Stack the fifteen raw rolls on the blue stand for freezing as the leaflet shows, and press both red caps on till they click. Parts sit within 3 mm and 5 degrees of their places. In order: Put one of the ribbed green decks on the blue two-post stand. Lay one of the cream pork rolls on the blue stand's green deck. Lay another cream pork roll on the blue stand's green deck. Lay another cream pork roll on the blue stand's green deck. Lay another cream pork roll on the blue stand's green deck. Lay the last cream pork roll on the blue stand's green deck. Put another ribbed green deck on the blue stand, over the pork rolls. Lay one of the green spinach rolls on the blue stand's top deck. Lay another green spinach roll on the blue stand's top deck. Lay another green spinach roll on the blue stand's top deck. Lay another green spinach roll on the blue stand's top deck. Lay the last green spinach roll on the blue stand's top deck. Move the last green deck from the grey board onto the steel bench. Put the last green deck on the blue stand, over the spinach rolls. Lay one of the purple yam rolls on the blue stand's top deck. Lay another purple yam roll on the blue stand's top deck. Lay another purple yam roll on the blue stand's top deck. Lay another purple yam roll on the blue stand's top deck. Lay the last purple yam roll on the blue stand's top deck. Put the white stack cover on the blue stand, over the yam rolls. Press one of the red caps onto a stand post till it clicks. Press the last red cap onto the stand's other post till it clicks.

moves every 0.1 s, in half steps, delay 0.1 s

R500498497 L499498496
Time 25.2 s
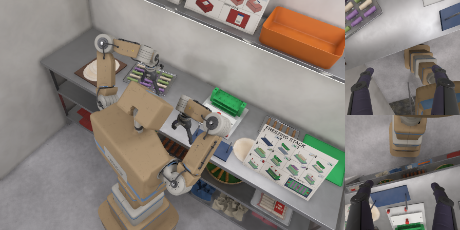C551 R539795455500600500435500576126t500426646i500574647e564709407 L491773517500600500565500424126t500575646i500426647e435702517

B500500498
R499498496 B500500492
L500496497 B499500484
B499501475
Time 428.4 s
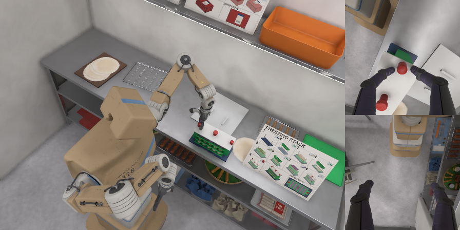C551 R516795366500600500552500585126t500426646i500574647e477709328 L573822492500600500503500600037t500527645i500474646e535727523

hold
L496484500
L494458499
L491434483
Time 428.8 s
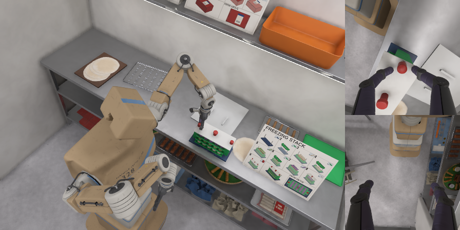C551 R516795366500600500552500585126t500426646i500574647e477709328 L572820492500600500503500600040t500528646i500472647e534726523

L488420449
R497498498 L486428417
L484446390
L481462379
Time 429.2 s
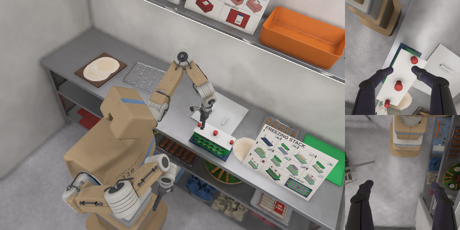C551 R516795366500600500552500585126t500426646i500574647e477709328 L570805480501600500503499600040t500528646i500472647e533718518

L479472383499500502500
L482478405e531474437
L484484433e525490461
L490488459e517498480
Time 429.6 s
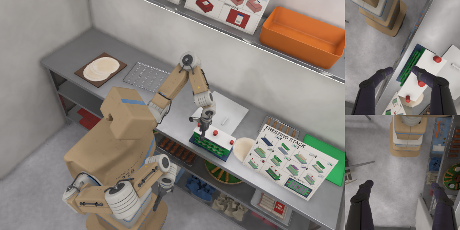C551 R516795366500600500552500585126t500426646i500574647e477709328 L567800458501600502503498600040t500528646i500472647e540709503

hold
hold
hold
hold
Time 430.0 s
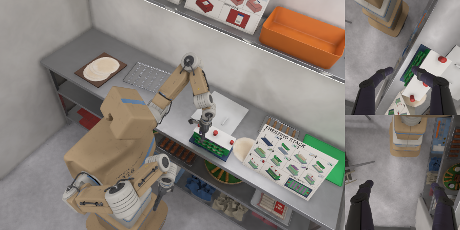C551 R516795366500600500552500585126t500426646i500574647e477709328 L566799454500600500503500600040t500528646i500472647e542708501

hold
hold
hold
hold
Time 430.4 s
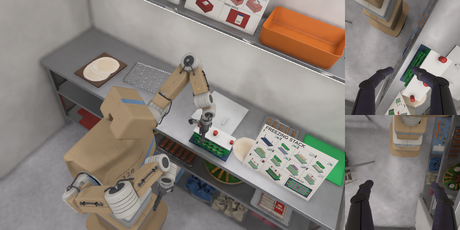C551 R516795366500600500552500585126t500426646i500574647e477709328 L566799454500600500503500600040t500528646i500472647e542708501

hold
hold
hold
hold
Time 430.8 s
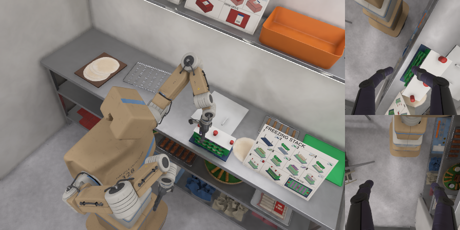C551 R516795366500600500552500585126t500426646i500574647e477709328 L567799454500600500503500600040t500528646i500472647e542708501

done
